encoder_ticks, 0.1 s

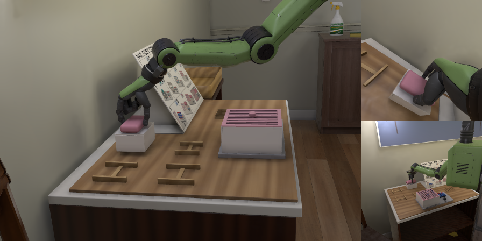R joints 34 24 60 -65 35, 630 -438 876, 0 0 -100, 73 -68 0, 32, tips 15 14 124, 15 79 125, 7 44 64, -10 42 57. Torso joints 766. Base. Camera 1098 651 1238, -47 -83 -30, -86 51 -6
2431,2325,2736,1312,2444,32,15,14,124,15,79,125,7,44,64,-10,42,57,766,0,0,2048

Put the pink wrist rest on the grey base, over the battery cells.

2367,2334,2875,1225,2476,17,17,44,117,18,50,118,7,44,63,-10,42,56,766,0,0,2048
